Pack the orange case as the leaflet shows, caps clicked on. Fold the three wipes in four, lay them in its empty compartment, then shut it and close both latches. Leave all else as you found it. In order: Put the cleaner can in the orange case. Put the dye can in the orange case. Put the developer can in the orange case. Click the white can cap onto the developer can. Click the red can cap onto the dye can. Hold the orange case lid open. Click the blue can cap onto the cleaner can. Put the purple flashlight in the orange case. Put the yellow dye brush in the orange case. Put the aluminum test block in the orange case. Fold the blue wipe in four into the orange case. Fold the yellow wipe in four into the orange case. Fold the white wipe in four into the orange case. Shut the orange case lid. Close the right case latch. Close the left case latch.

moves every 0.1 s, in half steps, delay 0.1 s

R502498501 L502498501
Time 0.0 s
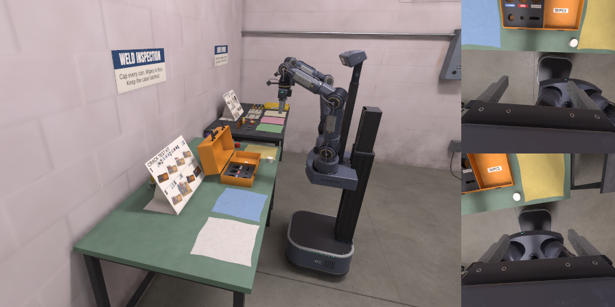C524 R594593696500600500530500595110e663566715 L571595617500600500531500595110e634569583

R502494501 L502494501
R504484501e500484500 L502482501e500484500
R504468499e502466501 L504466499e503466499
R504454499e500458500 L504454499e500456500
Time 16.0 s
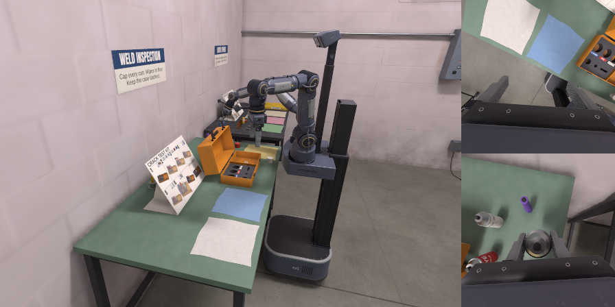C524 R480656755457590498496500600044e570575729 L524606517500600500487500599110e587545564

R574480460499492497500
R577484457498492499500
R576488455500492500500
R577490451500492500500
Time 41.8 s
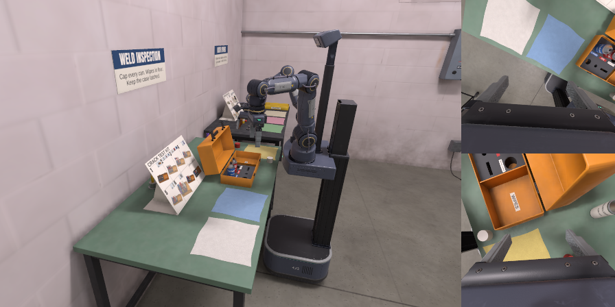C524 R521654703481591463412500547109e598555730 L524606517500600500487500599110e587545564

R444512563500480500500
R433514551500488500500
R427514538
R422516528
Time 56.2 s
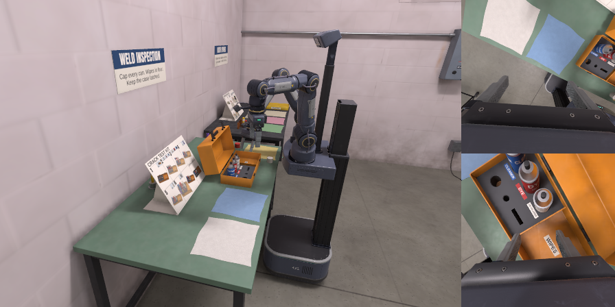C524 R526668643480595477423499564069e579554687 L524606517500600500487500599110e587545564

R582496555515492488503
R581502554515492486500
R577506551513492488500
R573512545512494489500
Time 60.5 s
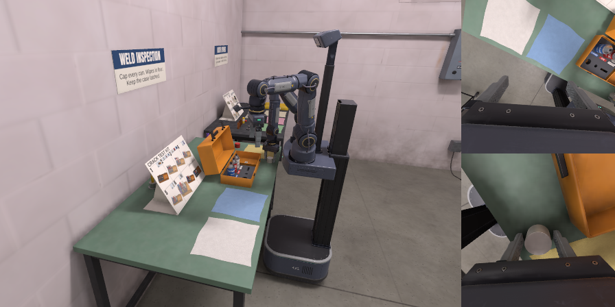C524 R570702671500600500416500554057e570565671 L524606517500600500487500599110e587545564

hold
R502498501500500500495
hold
R502498501500500500495
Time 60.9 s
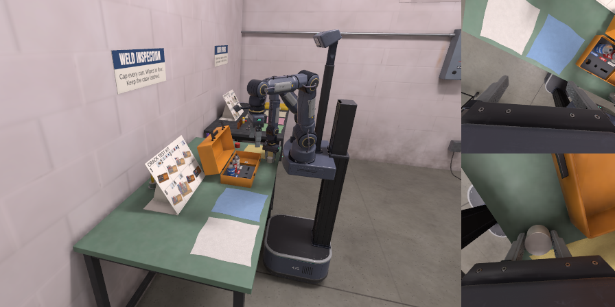C524 R570702671500600500416500554047e570565671 L524606517500600500487500599110e587545564

R503500503
R503500503500500500495
hold
R502500501500500500495
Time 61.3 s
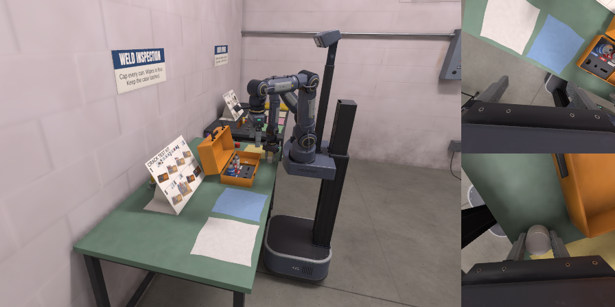C524 R570702671500600500416500554042e570565671 L524606517500600500487500599110e587545564

R502500501500500500504
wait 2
R502500501499500502508
R502496501
R500478500
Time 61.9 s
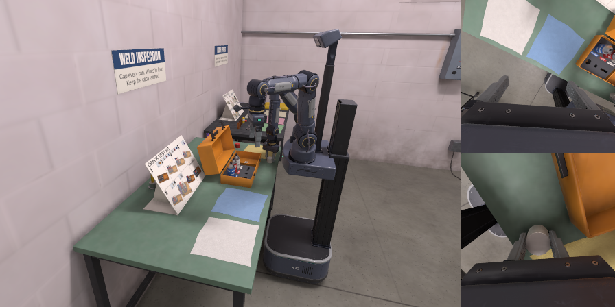C524 R570701671500600500416500554041e570565671 L524606517500600500487500599110e587545564

R500456500
R500446500
R500446500
R498446499501500498508
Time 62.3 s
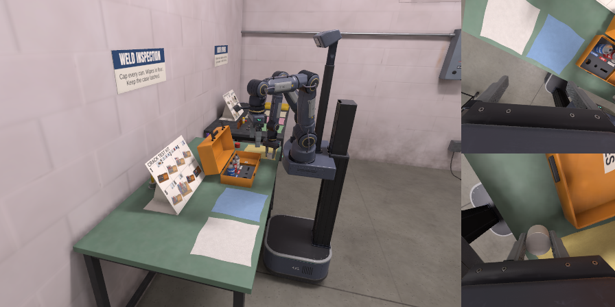C524 R570694671500600500416500554041e577557676 L524606517500600500487500599110e587545564

R497452501
R499470502
R502490501
hold
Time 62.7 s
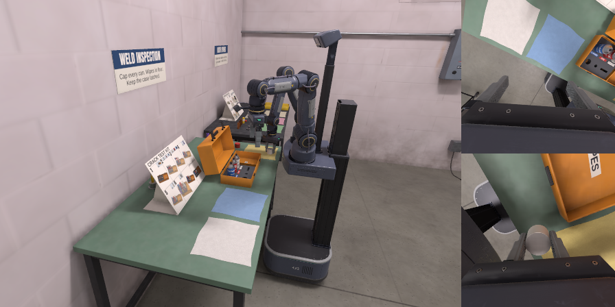C524 R569684671500600500416500554042e585550685 L524606517500600500487500599110e587545564

hold
R486478491
R471456479
R465446473
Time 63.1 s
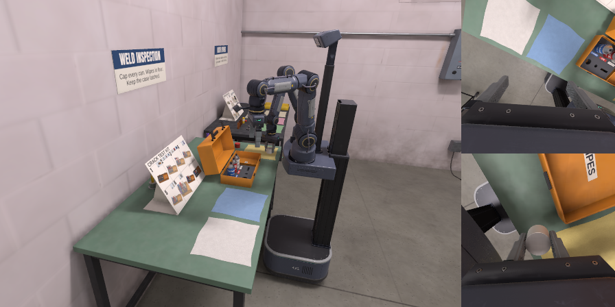C524 R567681669500600500416500554042e587550686 L524606517500600500487500599110e587545564

R465450473497500501508
R459454471e518492504
R456460469500500500500e506498494
R451468466500506500500
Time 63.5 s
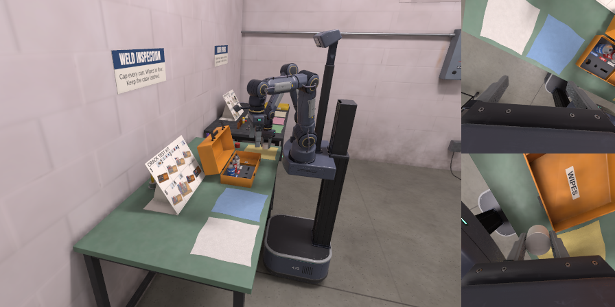C524 R558670662500600499416500554042e592547689 L524606517500600500487500599110e587545564

R445476464500512500500
R439482462500514500500
R438486459500514500500
R434488458499512502500
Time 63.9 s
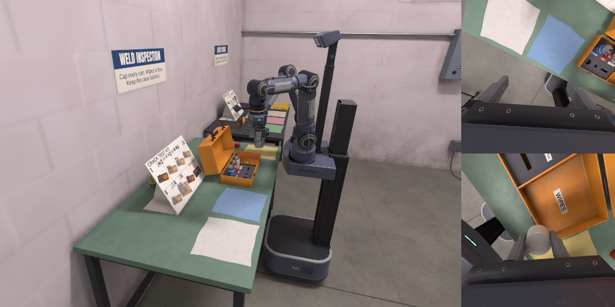C524 R547666655501600500420501560042e589549686 L524606517500600500487500599110e587546564

R433490457499512502500
R433490457500514500500
R434492460500514500500
R439494462499514502500
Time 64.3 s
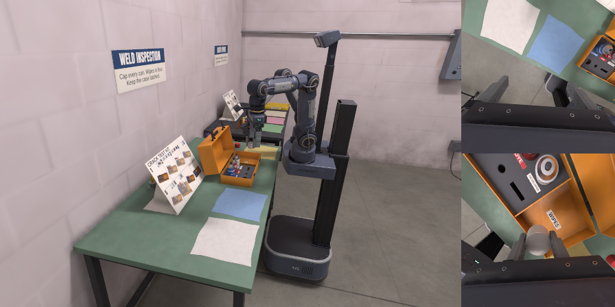C524 R532664645501600500426501568042e581554678 L524606517500600500487500599110e587545564

R444496465499514502500
R453498471499508502500
R459502473
R468504478
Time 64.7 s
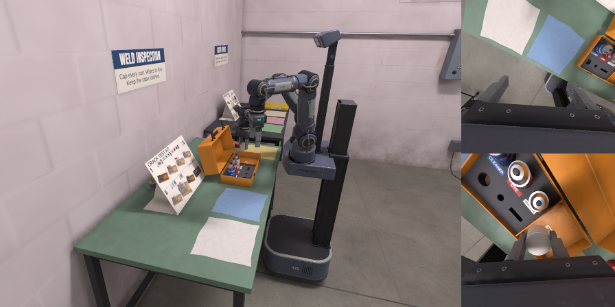C524 R520663637501600500433500574042e575560672 L524606517500600500487500599110e587545564

R471506481
R473508482
R474508482
R474508482
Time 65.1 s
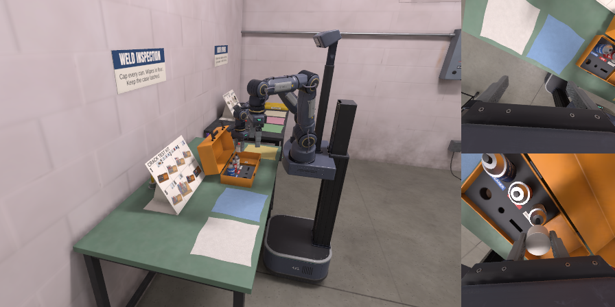C524 R512665632500600500433500574042e570566668 L524606517500600500487500599110e587545564

R478508484
R488504492
R497500497
hold
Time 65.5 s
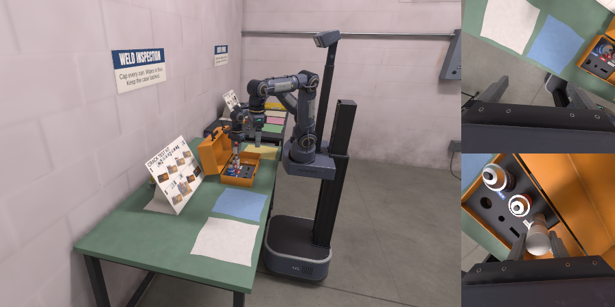C524 R507666629500600500433500574042e567571665 L524606517500600500487500599110e587545564

hold
R504504501
R506510502
R506512502
R506512502
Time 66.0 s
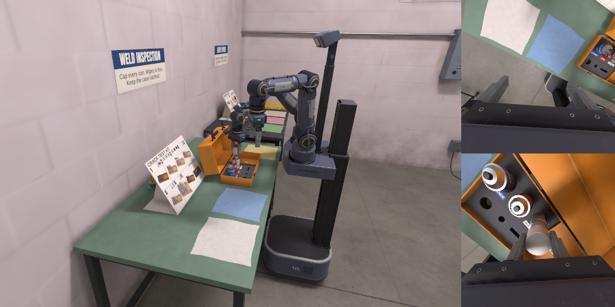C524 R508668628500600500433500574042e566571665 L524606517500600500487500599110e587545564

R503512503500500500508
R501512503
R502512501500500500508
R502512501
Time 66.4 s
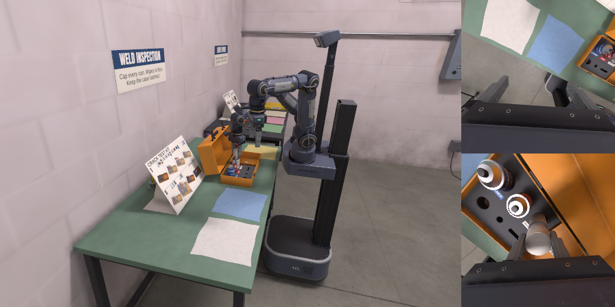C524 R508671629500600500433500574043e566572665 L524606517500600500487500599110e587545564

R504512501
R504512501500500500508
R502510501
R502508501
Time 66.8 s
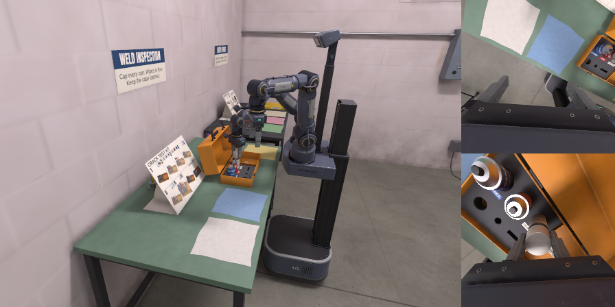C524 R508674629500600500433500574044e565574664 L524606517500600500487500599110e587545564

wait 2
R502502501
R502504501
R502506501
R504508501
R503510503
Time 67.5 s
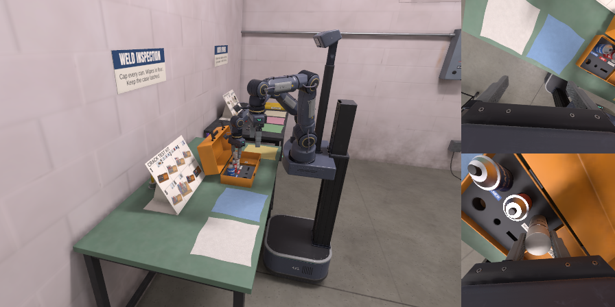C524 R508675629500600500433500574044e564574664 L524606517500600500487500599110e587545564

R503512503
hold
R504512501500500500500
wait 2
R504516501500500500506
R503518503
R504520501
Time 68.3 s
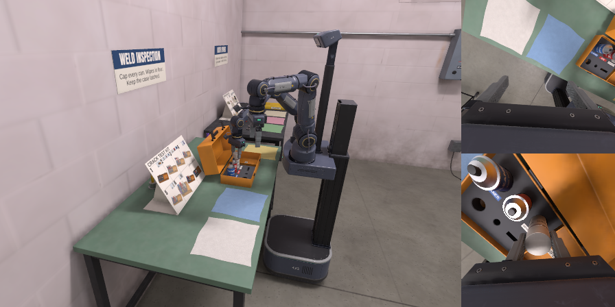C524 R508675629500600500433500574044e564574664 L524606517500600500487500599110e587545564

R504522501
R504524501
R504526501
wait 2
R504520501501500498508
R504512501
R504506501
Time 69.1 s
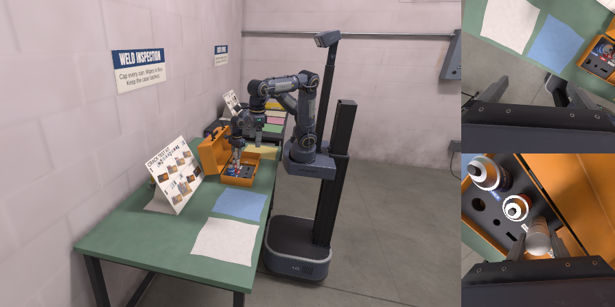C524 R508675628500600500433500574044e564575664 L524606517500600500487500599110e587546564

R506498502
R506490502
R504484501
R504486501
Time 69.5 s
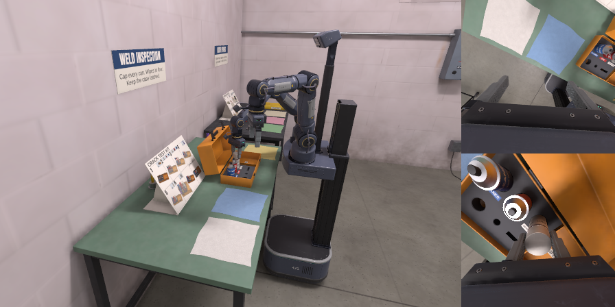C524 R508675629500600500433500574044e564574664 L524606517500600500487500599110e587546564

hold
hold
R502502501
R502506501
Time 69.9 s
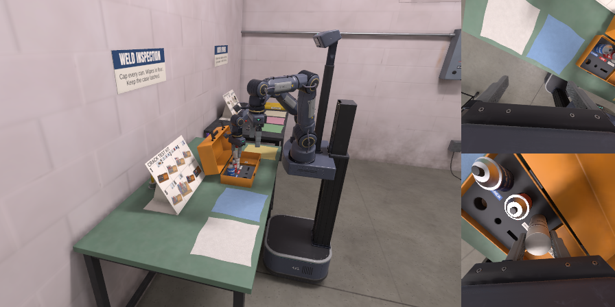C524 R508673629500600500433500574044e565573664 L524606517500600500487500599110e587545564

R501508503
R503506503
R504504501
hold
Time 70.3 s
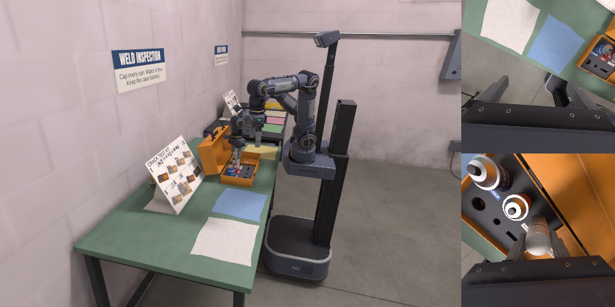C524 R508675629500600500433500574044e564574664 L524606517500600500487500599110e587545564

hold
R502500501500500500518
hold
hold
hold
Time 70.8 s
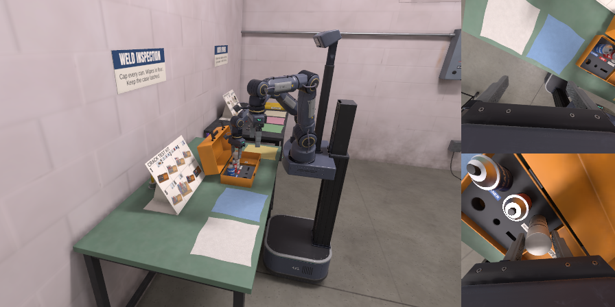C524 R508675629500600500433500574057e564574664 L524606517500600500487500599110e587545564

hold
hold
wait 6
R506482502
R505466504
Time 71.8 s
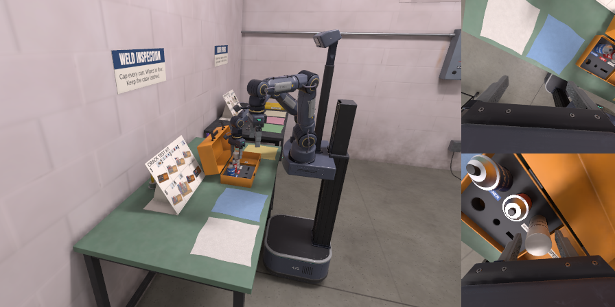C524 R508675629500600500433500574062e564575664 L524606517500600500487500599110e587545564

R507460505
R509462510
R514466515
R518470526
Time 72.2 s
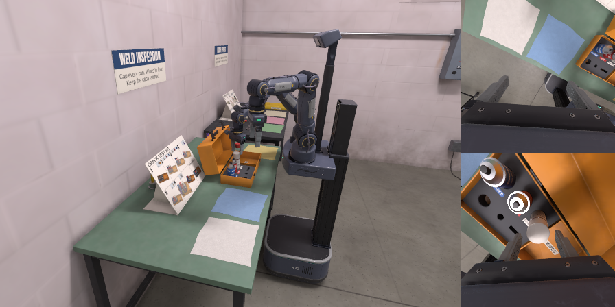C524 R509667630500600500433500574062e567570666 L524606517500600500487500599110e587545564

R527478537
R533480550500500500503
R540486561e530462534
R544490569500500500504
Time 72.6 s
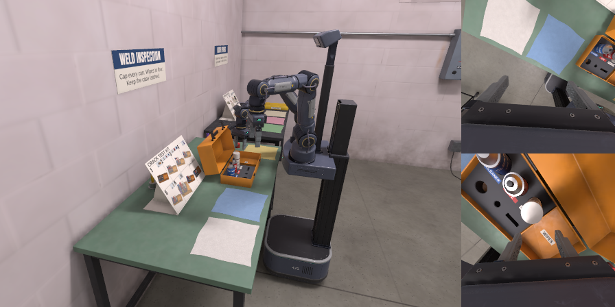C524 R515662639500600500432500574062e572563672 L524606517500600500487500599110e587545564

R544494573
R541496576
R534498578500506500500
R529498580500512500500
